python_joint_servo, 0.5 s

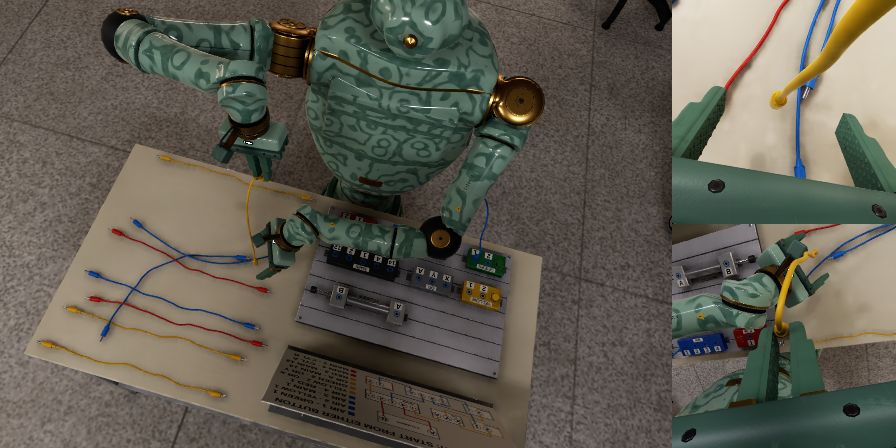R joints 125 62 -87 131 152 -111 110, 333 -213 1231, 15 16 -98, -1 -99 -17, 10. L joints 66 -8 -97 78 65 -62 43, 380 -219 889, 19 -49 -85, -94 -35 0, 88. Torso joints 388. Base. Camera 802 -28 2083, -43 -2 -90, -24 97 9
right.servo_j([2.184, 1.088, -1.511, 2.291, 2.650, -1.941, 1.916])
right.gripper.move(0.010)
left.servo_j([1.146, -0.145, -1.685, 1.362, 1.141, -1.087, 0.745])
left.gripper.move(0.088)
torso.move(0.388)
base.move(0.000, 0.000, 0.000)

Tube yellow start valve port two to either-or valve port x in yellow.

right.servo_j([2.181, 1.089, -1.511, 2.292, 2.647, -1.939, 1.914])
right.gripper.move(0.000)
left.servo_j([1.158, -0.249, -1.690, 1.189, 1.200, -1.045, 0.659])
left.gripper.move(0.049)
